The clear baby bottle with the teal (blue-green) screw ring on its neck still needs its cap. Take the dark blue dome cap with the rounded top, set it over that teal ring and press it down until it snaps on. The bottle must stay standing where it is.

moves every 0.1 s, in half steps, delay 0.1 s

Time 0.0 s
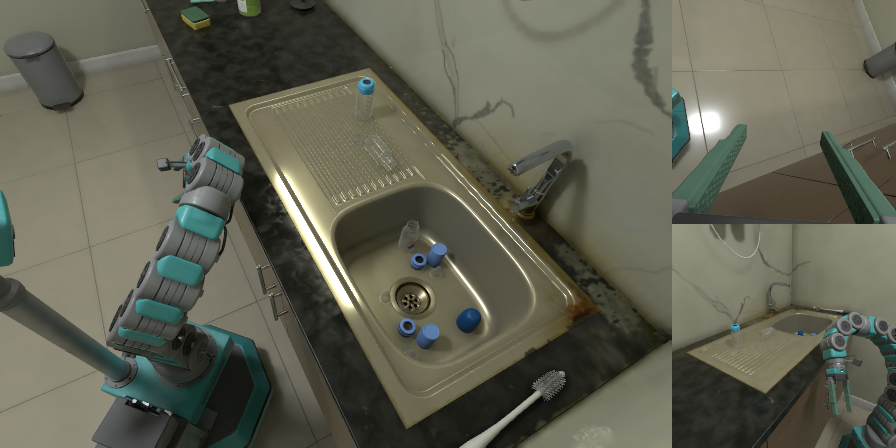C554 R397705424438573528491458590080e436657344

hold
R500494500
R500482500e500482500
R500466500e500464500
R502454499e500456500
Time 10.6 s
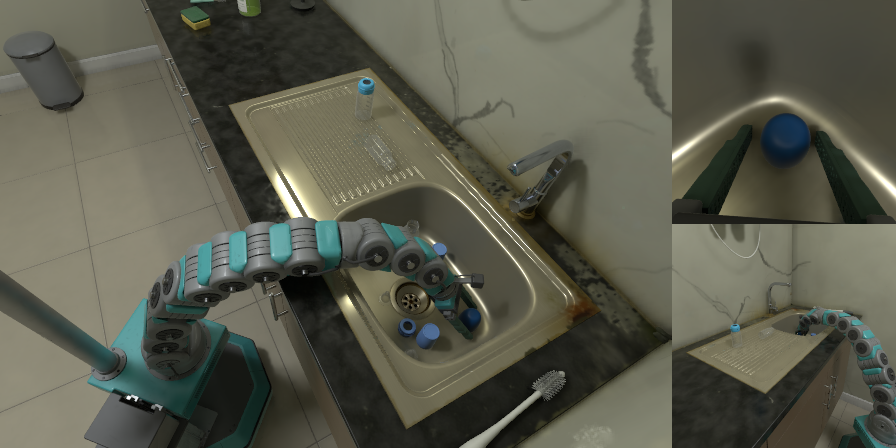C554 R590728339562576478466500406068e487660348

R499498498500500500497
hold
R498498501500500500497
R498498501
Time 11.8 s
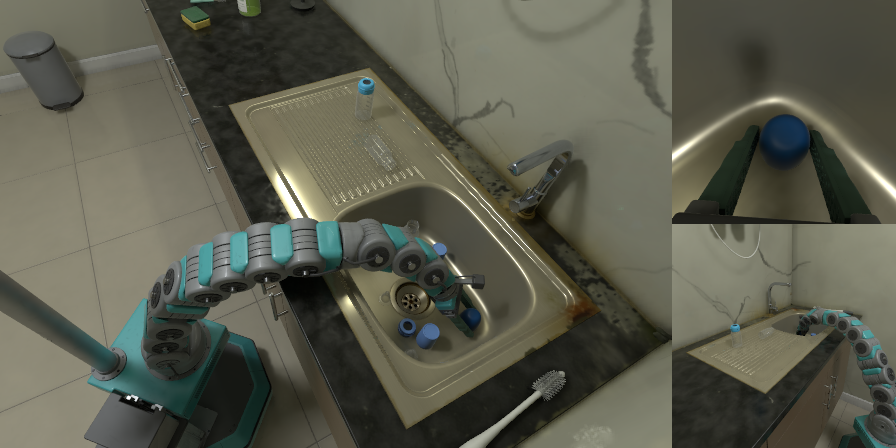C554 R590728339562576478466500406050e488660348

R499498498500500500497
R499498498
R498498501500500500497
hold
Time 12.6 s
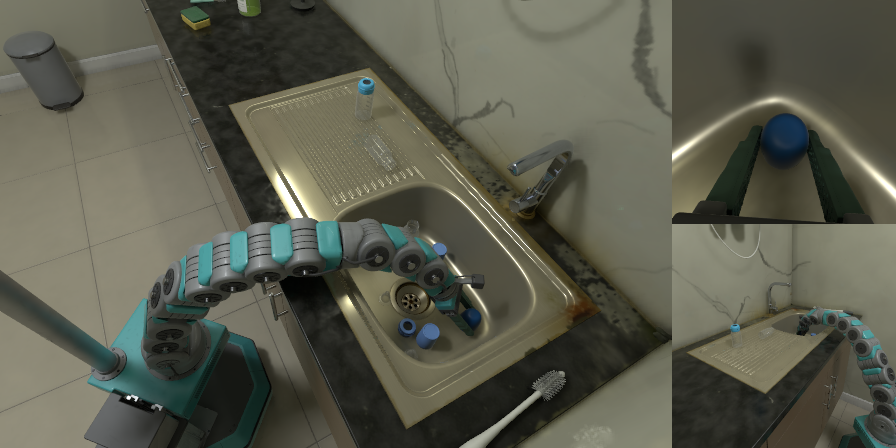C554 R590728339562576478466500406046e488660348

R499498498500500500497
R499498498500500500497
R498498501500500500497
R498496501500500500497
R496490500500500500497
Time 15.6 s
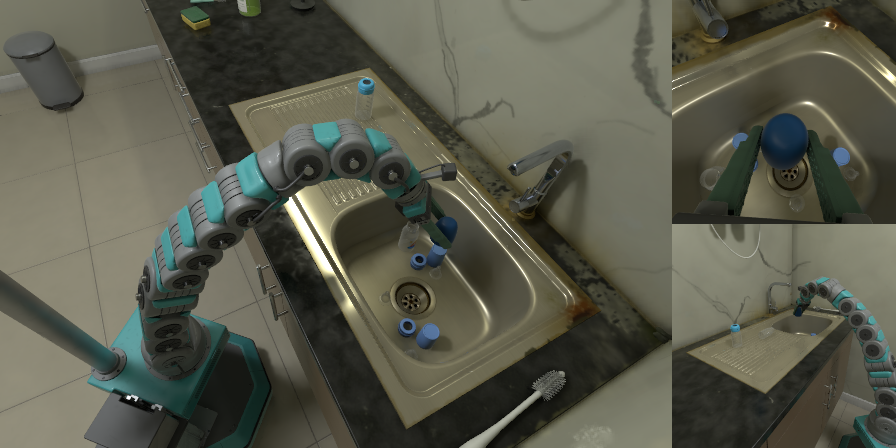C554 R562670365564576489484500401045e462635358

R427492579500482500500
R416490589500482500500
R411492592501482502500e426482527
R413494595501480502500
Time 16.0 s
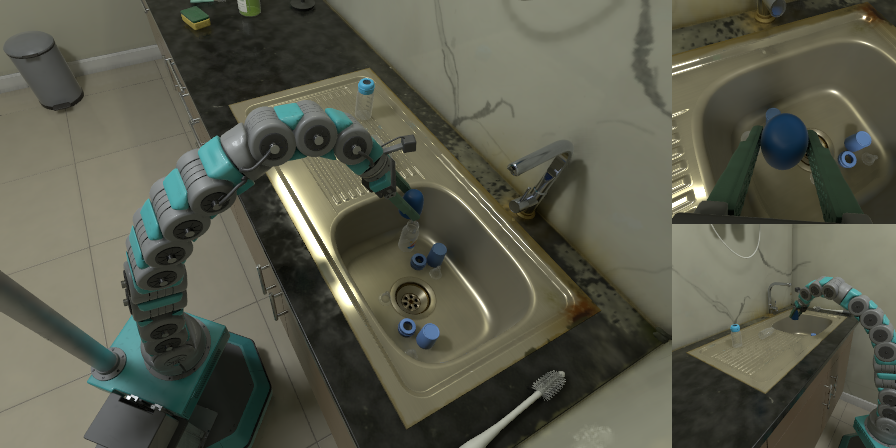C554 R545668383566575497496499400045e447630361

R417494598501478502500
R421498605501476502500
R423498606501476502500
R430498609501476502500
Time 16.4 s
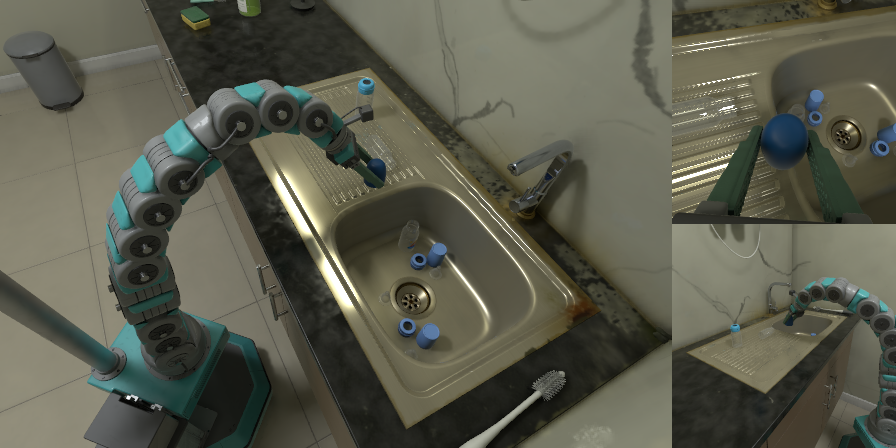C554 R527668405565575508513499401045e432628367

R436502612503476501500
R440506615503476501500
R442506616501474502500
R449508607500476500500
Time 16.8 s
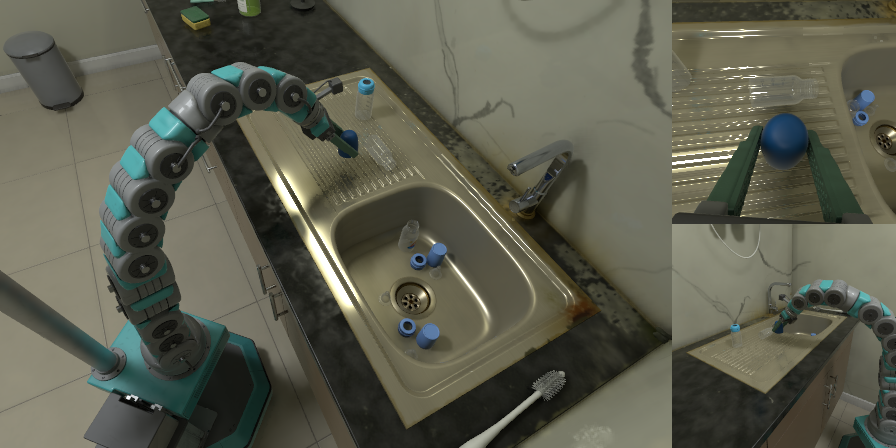C554 R513669430562576519530499405045e425628375

R457512592502480499500
R467528566503486501500
R476544540501492502500
R485542519
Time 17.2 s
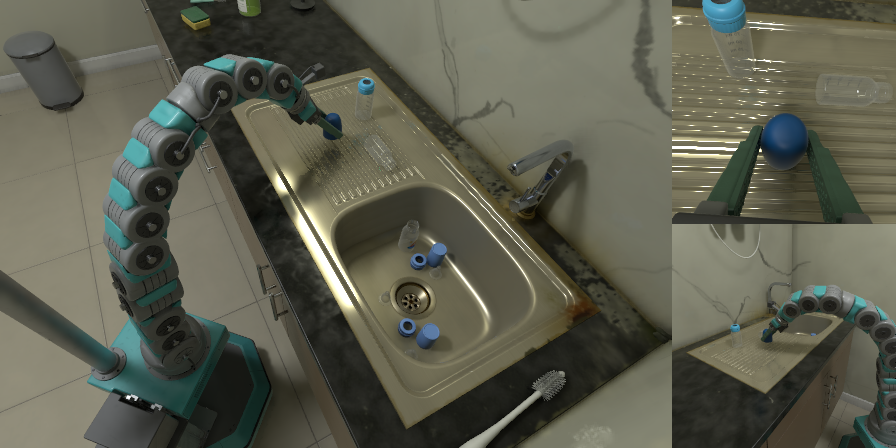C554 R504674449560576527542500409045e423631384

R492532511
R497524504
R499518498
hold
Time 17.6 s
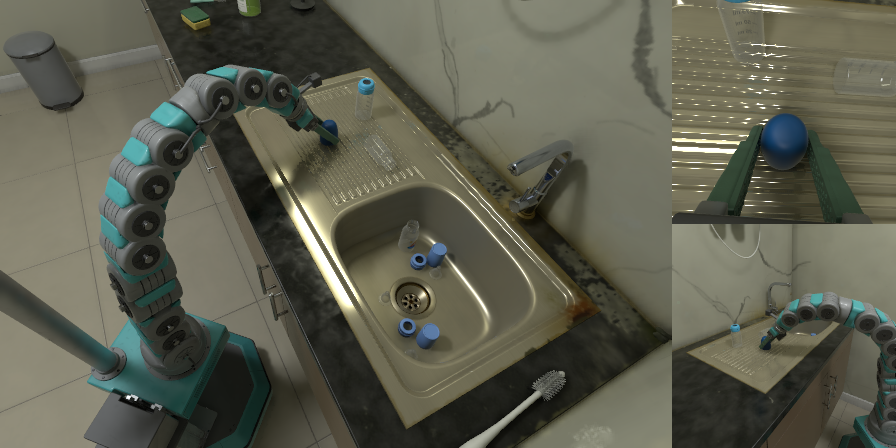C554 R502681451559576528543499410045e421633385

R499500498
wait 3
R502498499500500500516
hold
hold
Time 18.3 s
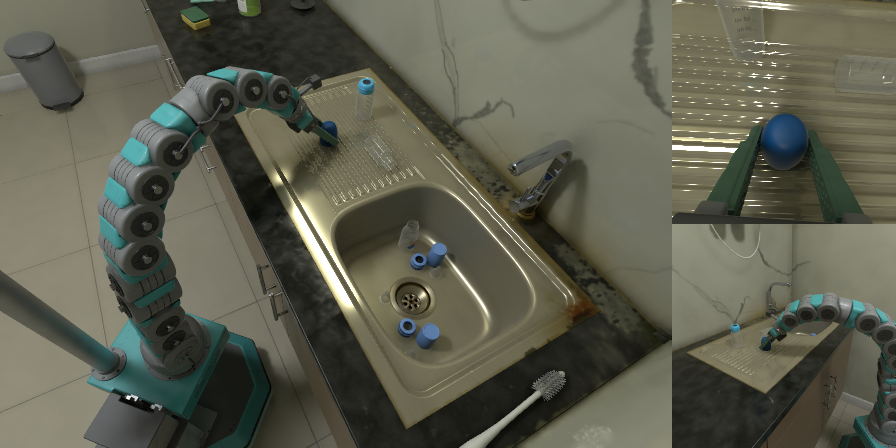C554 R502682451559576528543500410046e421633385

hold
hold
hold
hold
R499498498503500496500
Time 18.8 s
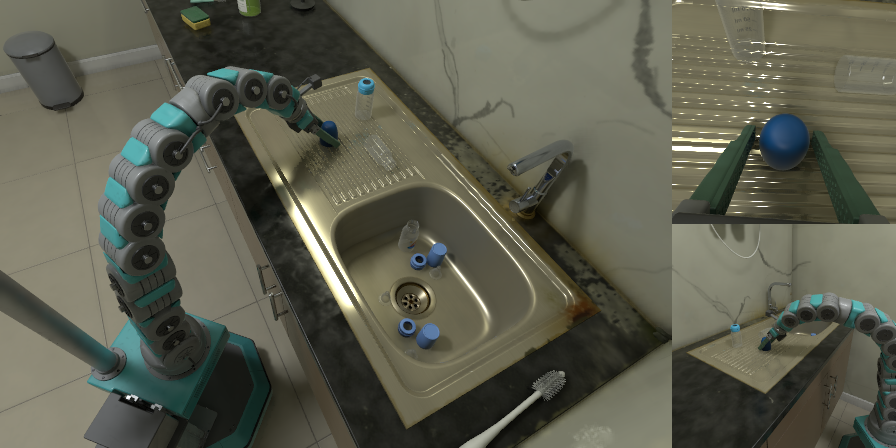C554 R502682451559576528543500410061e421633385

R499498498504500491500
R499496498508500482500
R498496496511500478500
R499494498513500474500e442516498
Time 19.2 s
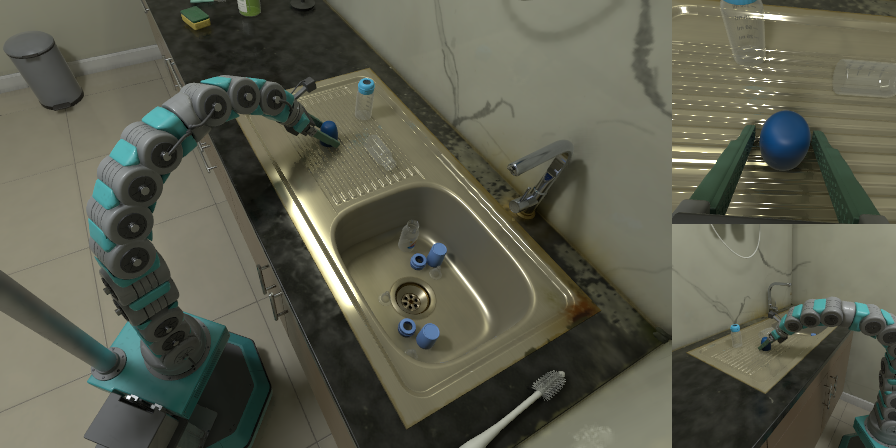C554 R502681451566568531543500410061e416633384

R499496498512500475500
R500496496508500482500
R499496498508500489500
hold
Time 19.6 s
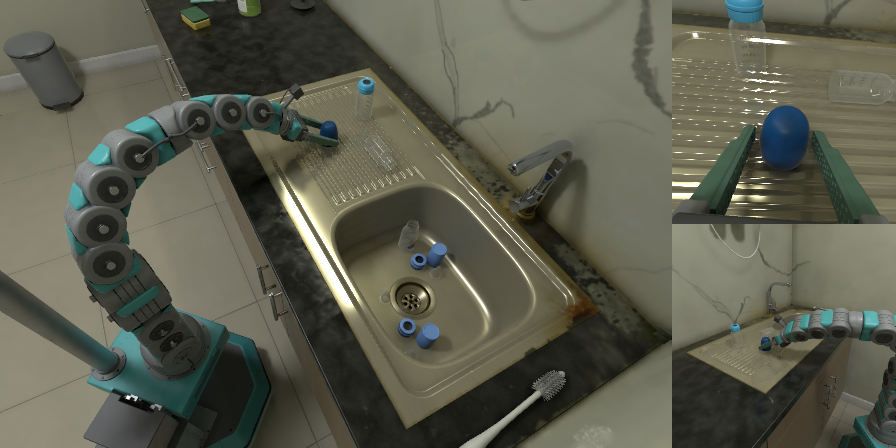C554 R502681451576554535543500409061e405637384

hold
hold
R502500499500500500497
hold
R501498497
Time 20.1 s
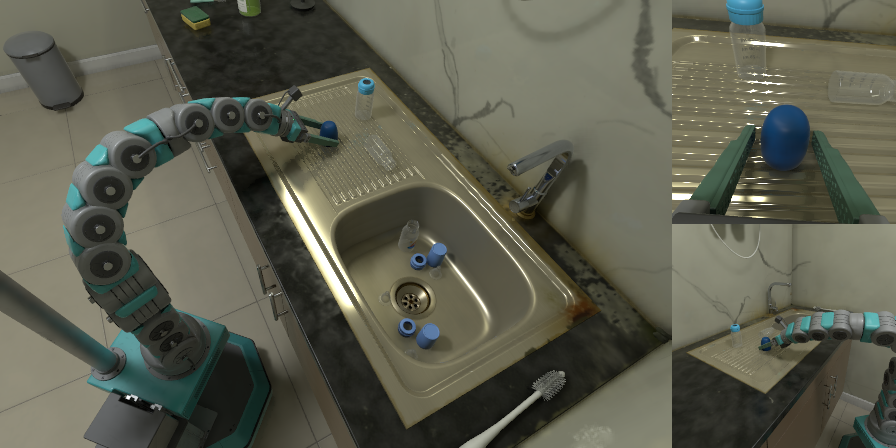C554 R502681451577553536542500409061e404638384

R501498497500500500497
R501498497500500500497
hold
R501498497500500500497
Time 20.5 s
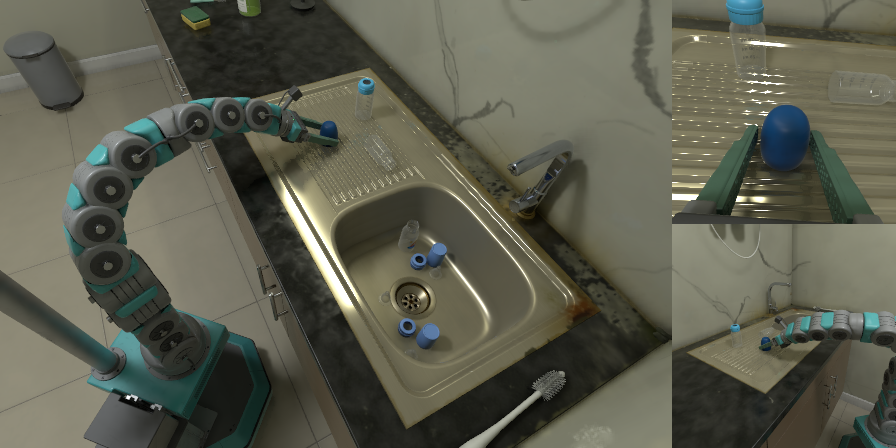C554 R502681451577553536542500409055e404638384

hold
R501500497500500500497
hold
R500498500500500500497
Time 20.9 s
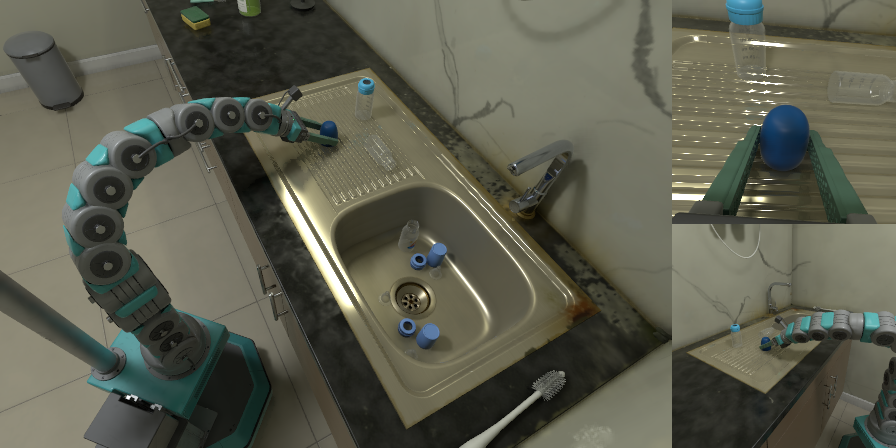C554 R502681451577553536542500409049e404638384

hold
R501498497500500500497
hold
R501500497500500500497
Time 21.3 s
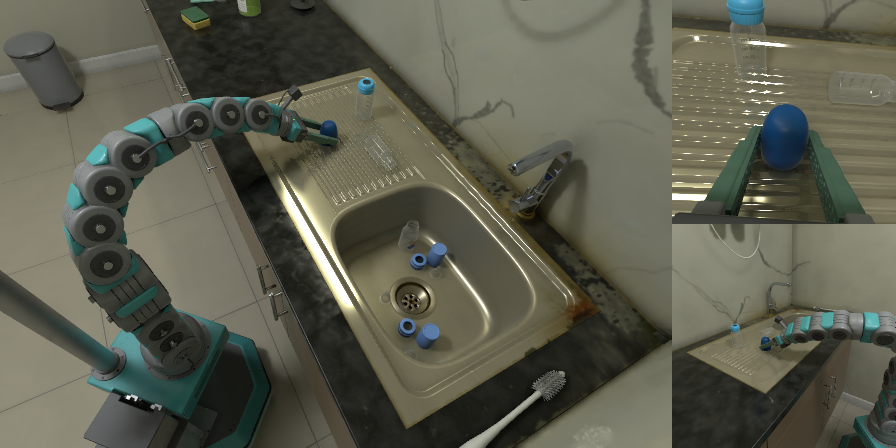C554 R502681451577553536543500409047e404638384

R501500497500500500497
R502498499502500499497
R502498499502500499497
R499498498500500500497
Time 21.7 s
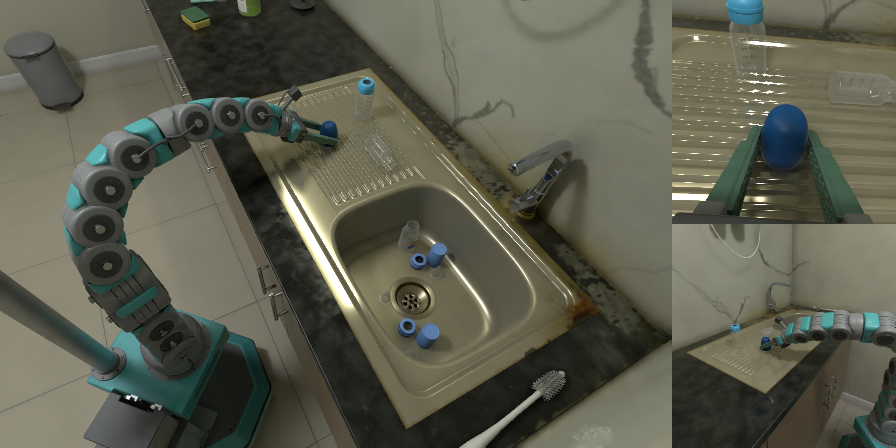C554 R502681451577553536543500409046e403638384

R499498498500500500497
R501498497500500500497
R503498496500500500497
R503498496500500500497
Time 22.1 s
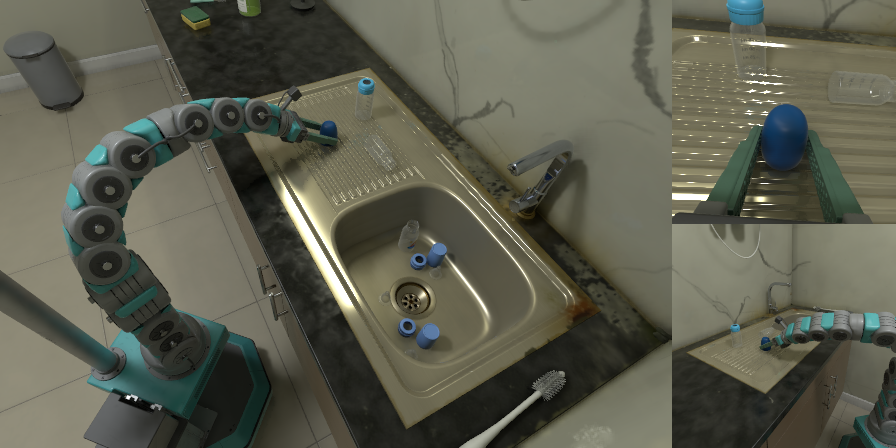C554 R502681451577553536542500409045e403638384

R501500497501500502497
R501500497501500502497
R501498497500500500497
R502496499500500500497
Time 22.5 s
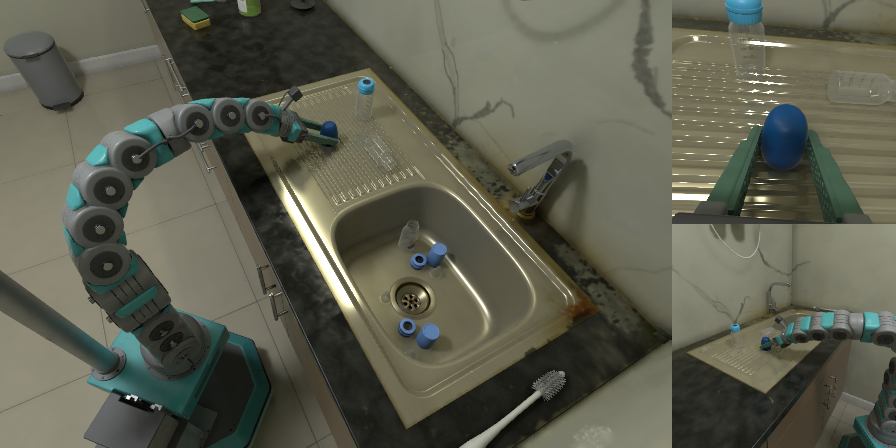C554 R502681451577553536543500409045e404638384

R502488504500498500497
R502478508500496500497
R505458518500492500500
R508438527500490500497
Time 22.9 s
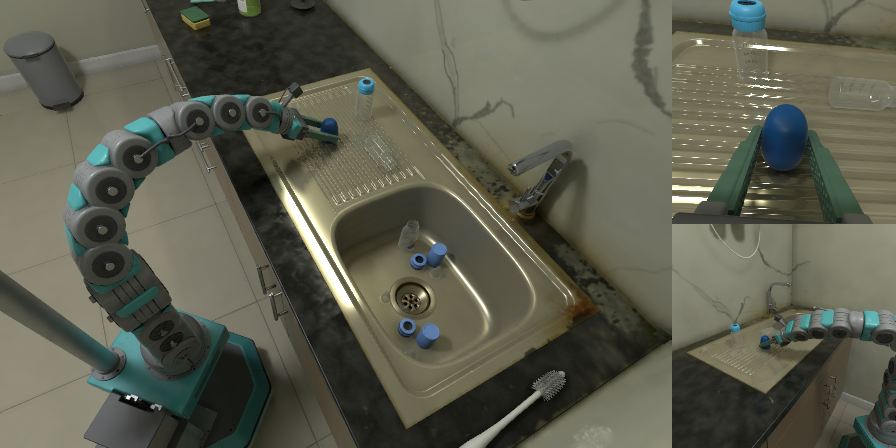C554 R502678452576553537544500410045e405637383

R509416538502486499500
R510406543500484500500
R509410538502486499497
R508428532502488499500
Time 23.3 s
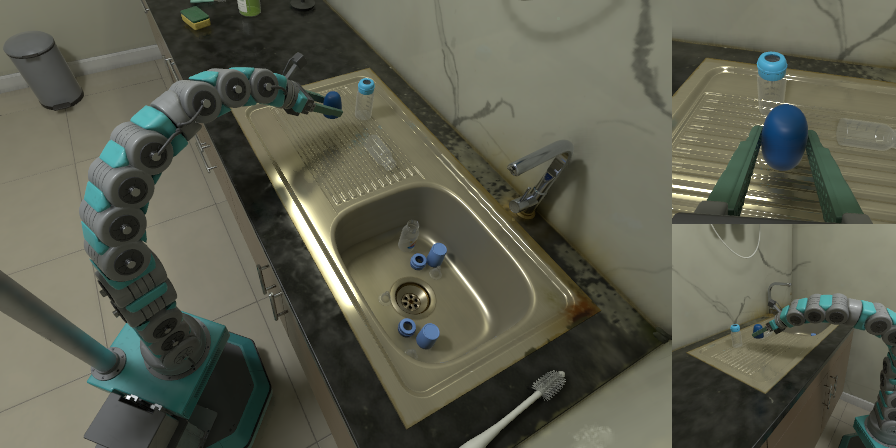C554 R504661460572554544552500415045e414631382

R505448522502490499500
R502468512502494499500
R500486504502498499497
hold
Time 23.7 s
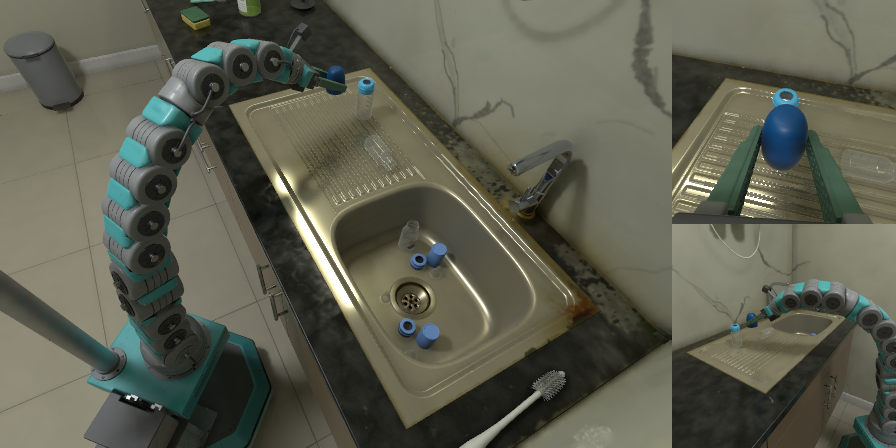C554 R505649465568554549558500419045e421629384

hold
hold
R508500502500500500494
R515500507
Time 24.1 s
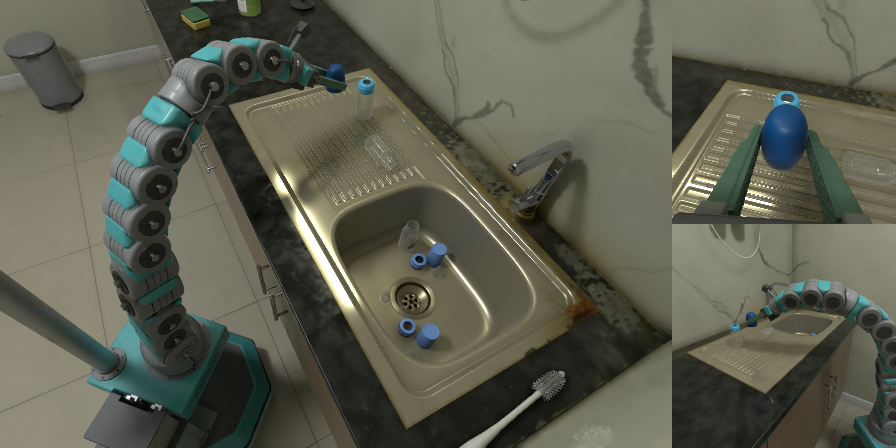C554 R505649466569553550558501419045e421629384

R527500517
R538498523500500500506
R551502531
R560504535
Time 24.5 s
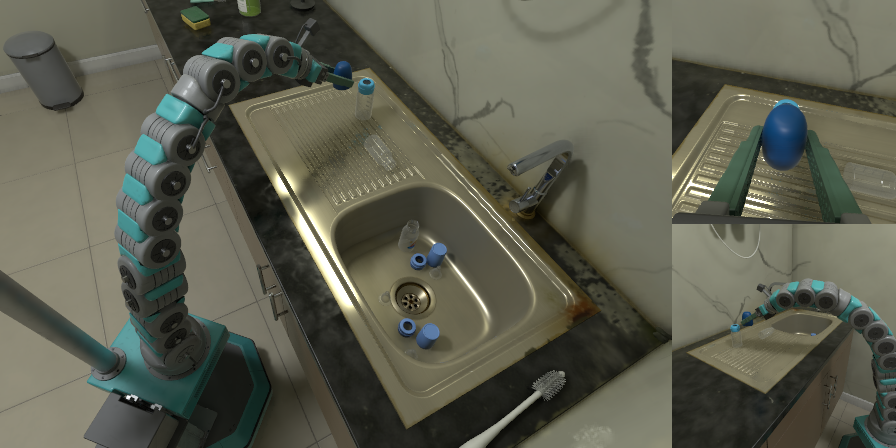C554 R510649469568554549558500419044e427631389

R558500535
R548500529
R535504522
R526508513
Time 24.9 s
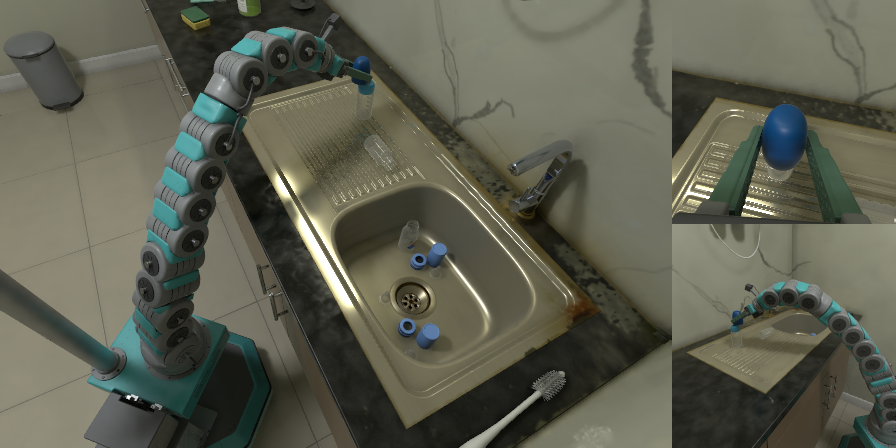C554 R523650477568554549558500419044e440638400

R513512507501500497500
R506520503501500497490
R501518502
R499518498
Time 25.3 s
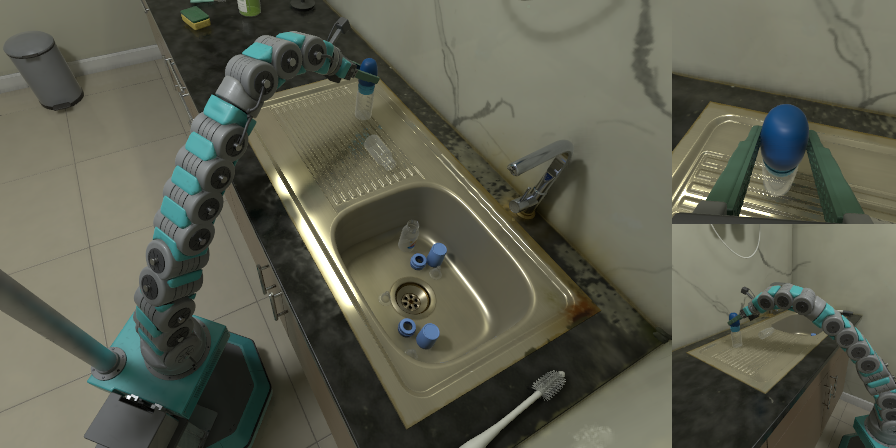C554 R527653480569553549558500419046e443641402

R503526501
R505530502
R500522500
R501526502
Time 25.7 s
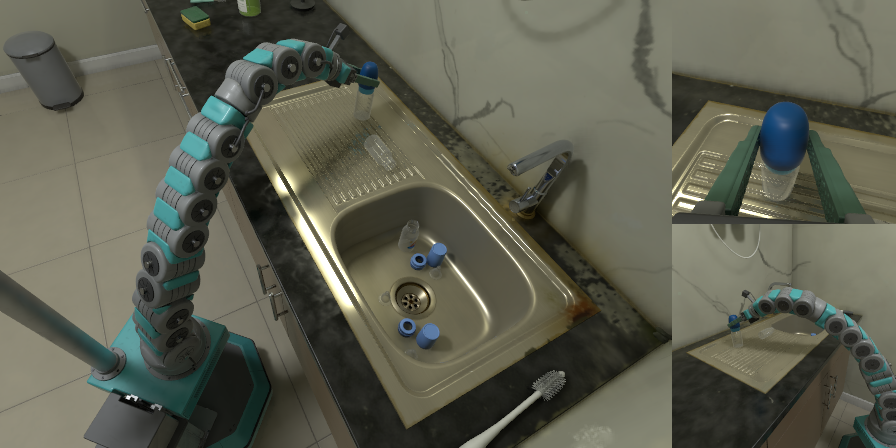C554 R527656480570551550558500419047e441640400

R503526501
R504526503
R504518503
R503510501
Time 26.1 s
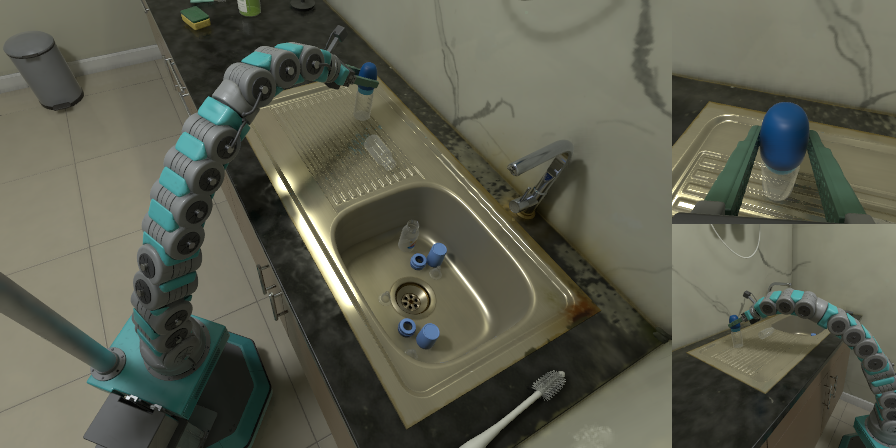C554 R526656480570549551558500419048e440640399

R501502502
R500494500
hold
R498494496
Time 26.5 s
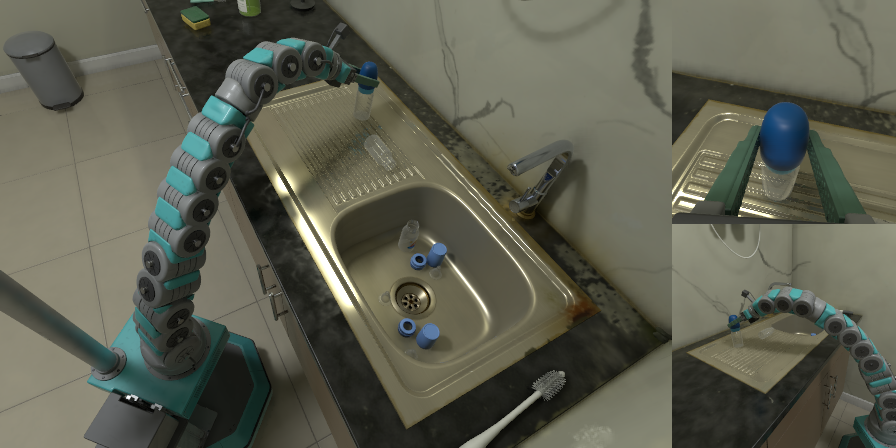C554 R527656480569552550558500419048e442641401

hold
hold
hold
hold
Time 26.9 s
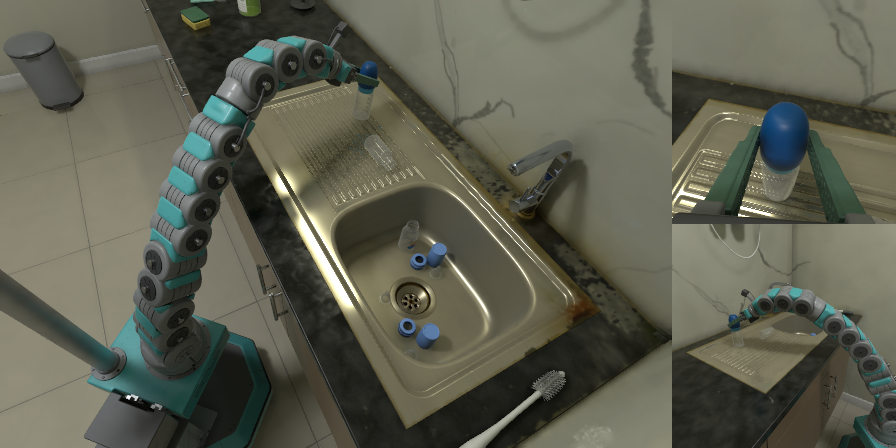C554 R527655480569553549558500419048e442641401

R499496498503500496500
R498496496507500492500
R495496496509500491500
R496502497507500492500
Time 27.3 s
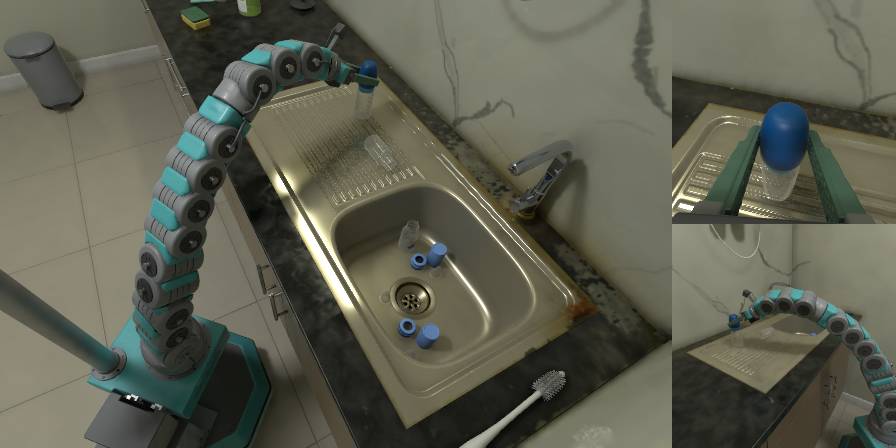C554 R526655480571548551558500419048e440639399

R501506497
R500506496502500499518
hold
hold
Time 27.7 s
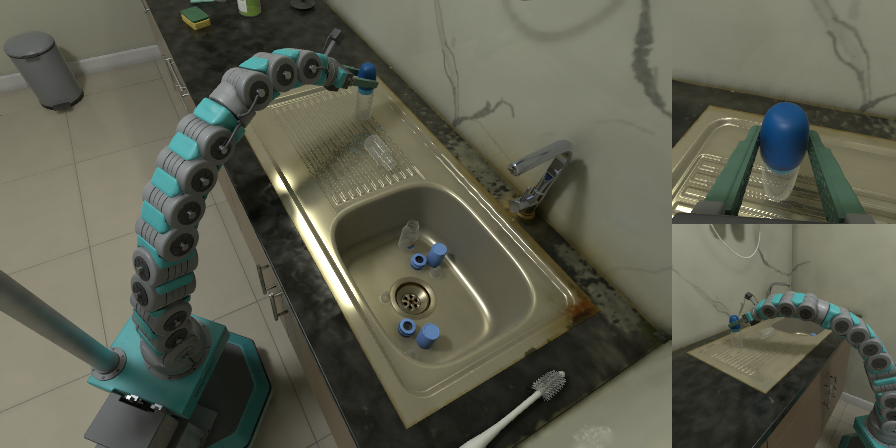C554 R526656480572545552558501419048e437639397

R502500499
hold
hold
R498496496500500500515
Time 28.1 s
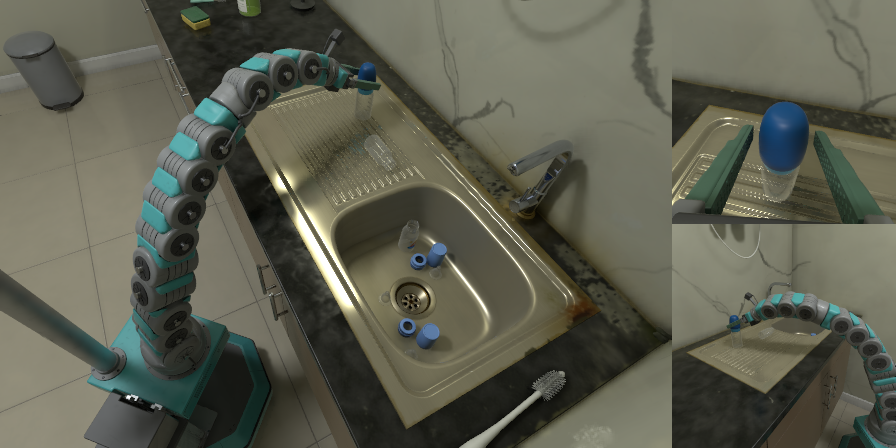C554 R526656480572545552558501419066e438639397

R492496493
R484492488
R472486479498500501500
R460482469497500504500
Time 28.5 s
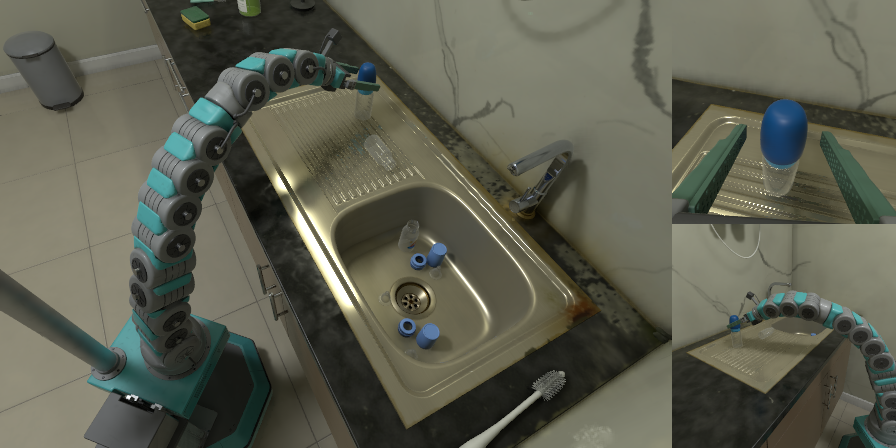C554 R524655478572545552558501419080e436638396

R447476461497500506500
R438470454493500508500
R442472456491500509500
R454478466492500511500
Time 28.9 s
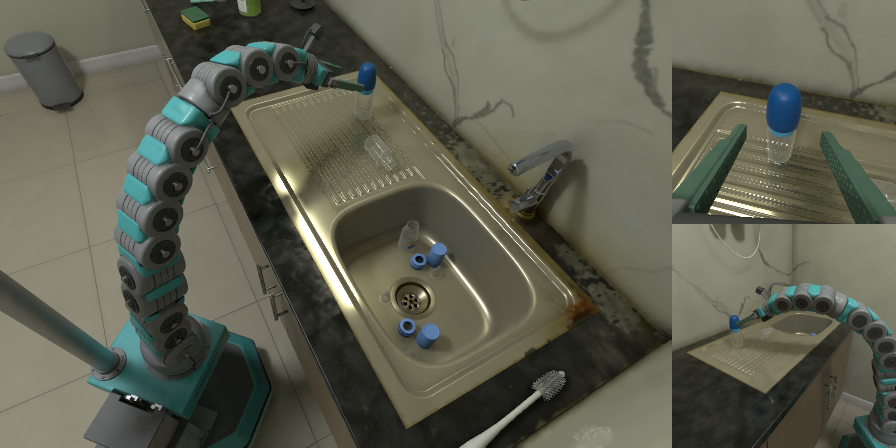C554 R512650469570550551558500419080e427632388

R469486476494500510500
R481490485496500505500
R491496491497500504500
hold
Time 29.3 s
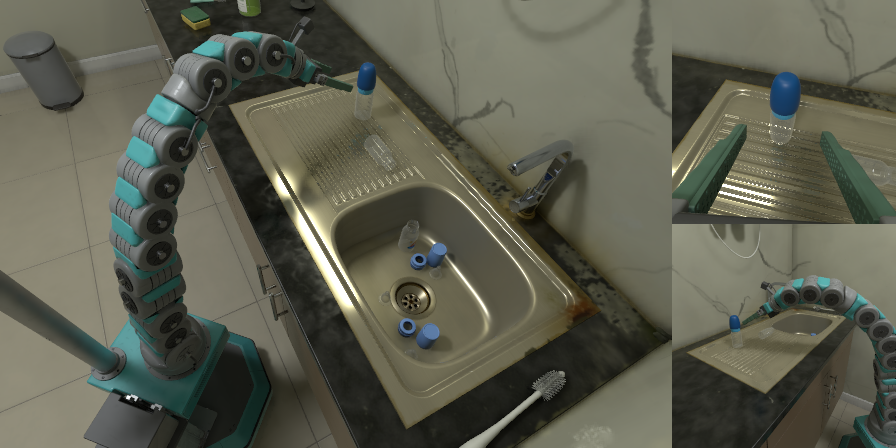C554 R505647465568555549559500419080e424629385

hold
hold
hold
R501498497
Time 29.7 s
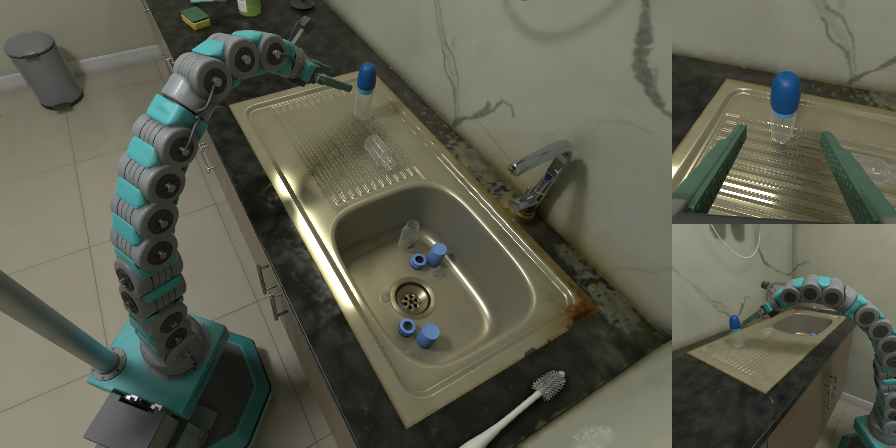C554 R505647465567556549559500419080e424629385

hold
hold
hold
hold
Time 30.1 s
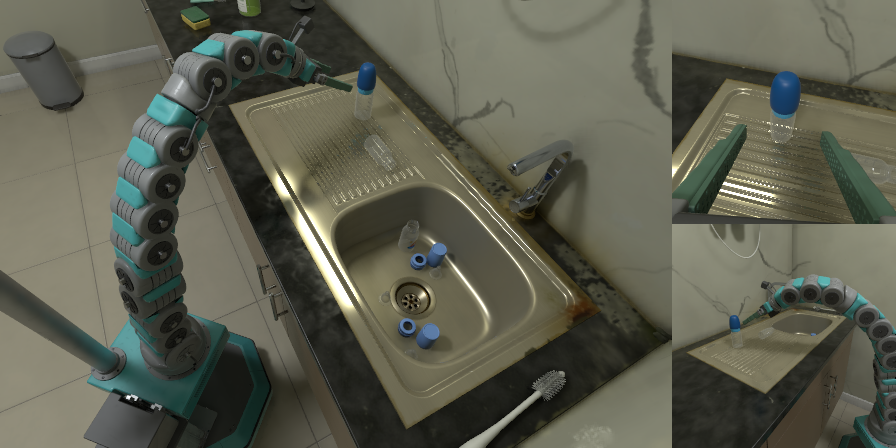C554 R505647465567556549559500419080e424629385

done
